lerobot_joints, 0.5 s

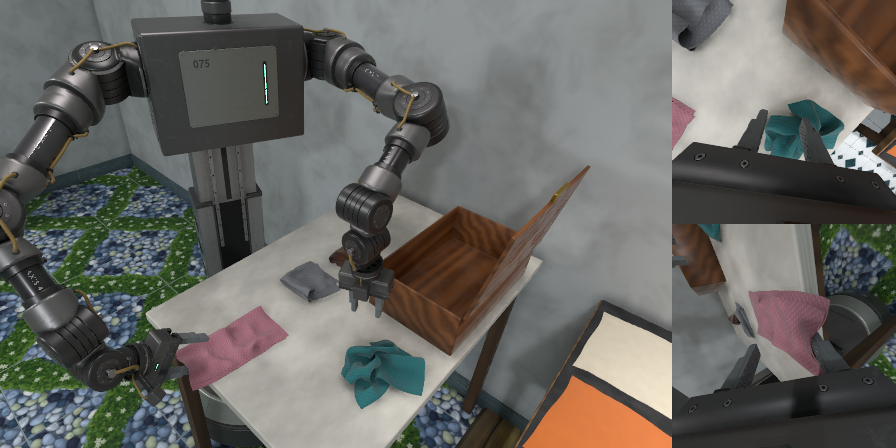R joints 64 39 -114 70 -30 47 -71, 448 -213 45, -28 78 -56, 20 -53 -83, 70. L joints 88 10 -121 80 -66 3 114, 535 160 111, -5 12 -99, 73 68 5, 45. Torso joints 861. Base. Camera 1117 -230 822, -73 38 -57, 44 90 4
{"right_j1.pos": 64.2, "right_j2.pos": 38.8, "right_j3.pos": -113.6, "right_j4.pos": 70.3, "right_j5.pos": -29.9, "right_j6.pos": 47.3, "right_j7.pos": -70.5, "right_grip.pos": 64, "left_j1.pos": 87.6, "left_j2.pos": 10.0, "left_j3.pos": -121.4, "left_j4.pos": 80.0, "left_j5.pos": -65.7, "left_j6.pos": 3.2, "left_j7.pos": 114.2, "left_grip.pos": 41, "t1.pos": 861.4, "forward.pos": 0.0, "left.pos": 0.0, "turn_left.pos": 0.0}

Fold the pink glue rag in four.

{"right_j1.pos": 63.9, "right_j2.pos": 39.0, "right_j3.pos": -112.1, "right_j4.pos": 73.9, "right_j5.pos": -29.8, "right_j6.pos": 44.0, "right_j7.pos": -68.8, "right_grip.pos": 64, "left_j1.pos": 87.6, "left_j2.pos": 10.0, "left_j3.pos": -121.4, "left_j4.pos": 80.0, "left_j5.pos": -65.7, "left_j6.pos": 3.3, "left_j7.pos": 114.2, "left_grip.pos": 41, "t1.pos": 861.4, "forward.pos": -0.2, "left.pos": 0.0, "turn_left.pos": 0.0}
